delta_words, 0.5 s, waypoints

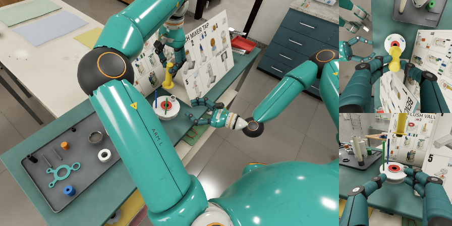R 128 576 451, -84 24 49, 46 -18 87, 38, tips 0 -28 146, 12 27 147, -12 27 147. L 25 413 509, -1 100 0, -81 -1 58, 15, tips 0 16 145, 12 -15 146, -12 -16 146. Base. Camera 666, 5 80 59, 100 -6 0

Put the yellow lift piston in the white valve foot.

R down 1 away 1 open 1t500500500i500500500m500500500 L down 50 tipaway 0 close 15t500492497i500506498m500507497 B500500500
